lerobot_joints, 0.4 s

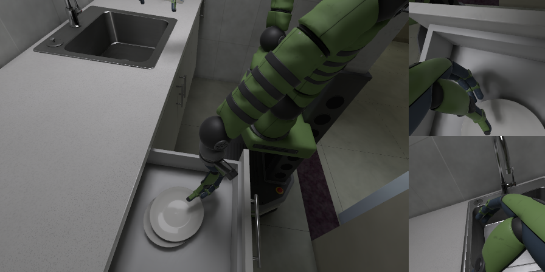R joints -38 -1 -19 122 -24 7 66, 569 -61 1114, 23 74 -63, 96 -29 1, 118, tips 15 -28 141, 23 110 144, 6 110 144. L joints 46 -2 3 136 155 -37 21, 316 539 815, 41 41 -82, 58 58 58, 40, tips 15 -13 147, 23 -69 143, 6 -68 144. Torso joints 345. Camera 325 818 1417, -1 -65 -76, -99 -11 10
{"right_j1.pos": -37.8, "right_j2.pos": -1.2, "right_j3.pos": -18.6, "right_j4.pos": 122.1, "right_j5.pos": -23.8, "right_j6.pos": 7.1, "right_j7.pos": 66.2, "right_grip.pos": 100, "right_thumb_x.pos": 15.1, "right_thumb_y.pos": -27.7, "right_thumb_z.pos": 140.8, "right_index_x.pos": 23.2, "right_index_y.pos": 110.2, "right_index_z.pos": 143.8, "right_middle_x.pos": 6.2, "right_middle_y.pos": 110.4, "right_middle_z.pos": 143.8, "left_j1.pos": 45.8, "left_j2.pos": -2.0, "left_j3.pos": 3.1, "left_j4.pos": 135.8, "left_j5.pos": 155.4, "left_j6.pos": -36.6, "left_j7.pos": 21.2, "left_grip.pos": 34, "left_thumb_x.pos": 15.1, "left_thumb_y.pos": -13.3, "left_thumb_z.pos": 146.7, "left_index_x.pos": 23.1, "left_index_y.pos": -69.1, "left_index_z.pos": 143.5, "left_middle_x.pos": 6.3, "left_middle_y.pos": -68.3, "left_middle_z.pos": 143.7, "t1.pos": 344.9}

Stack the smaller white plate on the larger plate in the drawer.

{"right_j1.pos": -37.8, "right_j2.pos": -1.2, "right_j3.pos": -18.6, "right_j4.pos": 122.1, "right_j5.pos": -23.9, "right_j6.pos": 7.1, "right_j7.pos": 66.2, "right_grip.pos": 100, "right_thumb_x.pos": 15.1, "right_thumb_y.pos": -27.7, "right_thumb_z.pos": 140.8, "right_index_x.pos": 23.2, "right_index_y.pos": 110.1, "right_index_z.pos": 143.8, "right_middle_x.pos": 6.2, "right_middle_y.pos": 110.4, "right_middle_z.pos": 143.8, "left_j1.pos": 45.7, "left_j2.pos": -0.3, "left_j3.pos": 3.1, "left_j4.pos": 133.0, "left_j5.pos": 155.9, "left_j6.pos": -37.7, "left_j7.pos": 20.6, "left_grip.pos": 34, "left_thumb_x.pos": 15.3, "left_thumb_y.pos": -13.6, "left_thumb_z.pos": 147.0, "left_index_x.pos": 23.0, "left_index_y.pos": -68.4, "left_index_z.pos": 143.5, "left_middle_x.pos": 6.3, "left_middle_y.pos": -68.2, "left_middle_z.pos": 143.7, "t1.pos": 344.9}
